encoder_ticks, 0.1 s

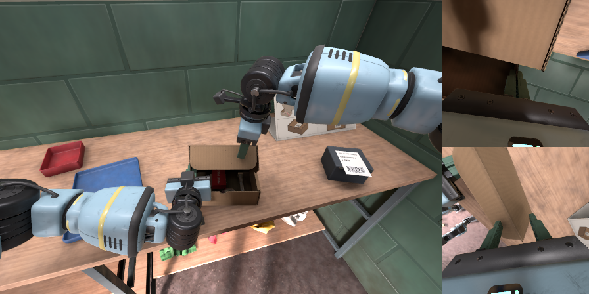R joints 124 20 -99 84 -88 76 -15, 578 -61 191, 23 9 -97, 96 -19 21, 57. L joints 93 26 -104 112 -12 -91 106, 567 88 110, 98 5 -20, -6 100 -3, 2. Torso joints 452. Base. Head 0 40. Camera 171 1 527, 77 0 -64, 0 -100 0
3454,2280,922,3008,1051,2914,1876,57,3105,2347,862,3326,1911,1012,3253,2,452,0,0,2048,2049,2503

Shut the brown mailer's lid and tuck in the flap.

3436,2234,911,2938,1069,2946,1762,49,3106,2348,863,3327,1908,1016,3254,0,452,0,0,2048,2050,2503
